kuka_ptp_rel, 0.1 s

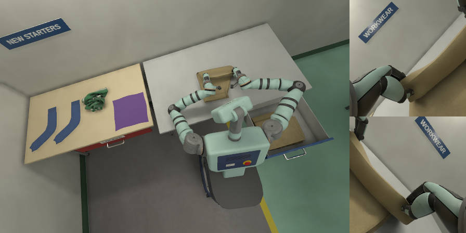R joints 101 72 -75 122 51 -82 111, 651 -159 866, 47 2 -88, 88 3 47, 2, tips 12 36 102, 14 51 105, 4 50 104. L joints 85 39 -50 110 50 -114 109, 656 48 860, 47 1 -88, -88 -4 -47, 0, tips 11 -36 102, 18 -49 105, 4 -49 105. Torso joints 79. Base. Camera -79 230 1986, 38 8 -92, -13 -98 -14

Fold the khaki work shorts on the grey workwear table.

R: PTP_REL {A1 -1.09, A2 0.00, A3 -0.18, A4 0.99, A5 -1.64, A6 -0.78, A7 1.20}
R: GRIP(0.0)
L: PTP_REL {A1 -0.90, A2 0.00, A3 -0.47, A4 0.68, A5 -1.25, A6 0.07, A7 0.64}
L: GRIP(0.0)
